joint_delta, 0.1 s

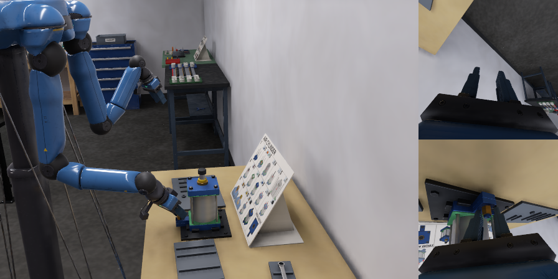R joints 10 -11 97 34 -63 -61, 461 -169 55, 48 43 -77, -66 75 1, 25. L joints 40 4 140 0 -113 0, 382 468 334, 39 34 -86, -64 77 0, 37. Torso joints 845. Base. Camera 504 -1656 843, 5 95 -32, 100 -6 -3

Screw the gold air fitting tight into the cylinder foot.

R536552452548382336500 B500500500
